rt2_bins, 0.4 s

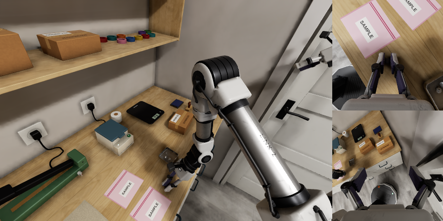R 591 -226 451, 52 43 -73, 37 -89 -26, 96. L 362 420 20, -10 58 -81, 99 17 0, 14. Camera 78 554 659, 76 -24 -61, -23 -97 9

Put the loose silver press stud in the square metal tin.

0 128 128 128 128 128 128 0 129 128 134 128 128 123 236
